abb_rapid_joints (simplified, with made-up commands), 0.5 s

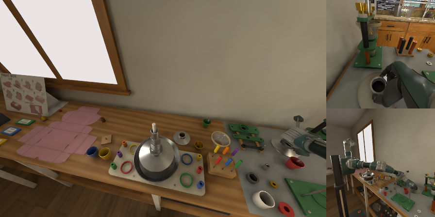R joints 85 57 -120 57 51 -51 144, 630 -613 38, 52 -11 -85, -22 -98 -1, 29, tips 15 15 124, 15 74 125, 6 44 65, -10 41 58, -21 40 53. Torso joints 677. Base. Camera 136 14 606, 73 18 -66, 23 -97 0
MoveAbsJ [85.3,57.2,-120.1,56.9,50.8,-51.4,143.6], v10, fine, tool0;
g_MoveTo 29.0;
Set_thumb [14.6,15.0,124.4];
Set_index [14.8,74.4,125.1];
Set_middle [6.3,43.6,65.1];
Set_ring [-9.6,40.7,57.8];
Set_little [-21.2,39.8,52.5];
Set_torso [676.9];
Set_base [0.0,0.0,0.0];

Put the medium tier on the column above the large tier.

MoveAbsJ [93.5,65.2,-118.6,72.7,46.1,-56.7,139.2], v150, fine, tool0;
g_MoveTo 13.9;
Set_thumb [16.1,37.9,120.3];
Set_index [17.5,52.7,120.1];
Set_middle [6.3,44.6,62.7];
Set_ring [-9.7,41.4,56.9];
Set_little [-21.4,41.4,50.9];
